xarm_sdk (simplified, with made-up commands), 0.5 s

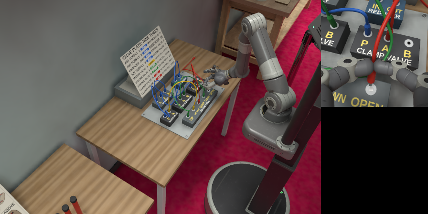R 560 -175 946, 73 19 -65, 25 -97 0, 0, tips 0 -13 159, 30 94 176, 0 8 162, -30 95 176. Base. Camera -70 1207 2344, 39 -55 -74, -81 -59 0
arm.set_servo_cartesian([559.5, -175.4, 945.7, -179.9, -49.2, 14.7])
arm.set_gripper_position(0)
arm.move_thumb(0.0, -13.1, 159.2)
arm.move_index(30.3, 94.3, 176.3)
arm.move_middle(0.0, 8.1, 162.4)
arm.move_ring(-30.3, 94.5, 176.3)
base.move(0.0, 0.0, 0.0)

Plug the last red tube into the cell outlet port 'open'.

arm.set_servo_cartesian([559.1, -176.9, 937.8, -180.1, -49.2, 14.8])
arm.set_gripper_position(2)
arm.move_thumb(0.0, 2.9, 149.2)
arm.move_index(30.3, 94.9, 176.6)
arm.move_middle(0.0, -17.0, 144.4)
arm.move_ring(-30.3, 94.4, 176.4)
base.move(-0.1, 0.0, 0.0)
